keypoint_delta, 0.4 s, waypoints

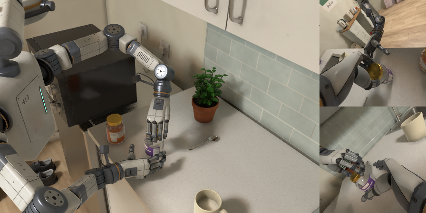R -43 787 793, 30 20 93, 95 1 -31, 96, tips 16 -12 123, 21 106 124, 4 107 125, -13 106 122, -28 104 102. L -18 753 850, 0 100 -1, 21 1 98, 52, tips 15 -13 125, 22 -81 126, 3 -79 126, -12 -71 122, -28 -73 109. Camera 857, 0 60 80, 100 0 0

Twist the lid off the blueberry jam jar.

R516511552506501499496501502t500507502i500493501m500495500r500495500l500496502 L500500500497500486503500515t504455486i499529493m501517496r500500500l500500500
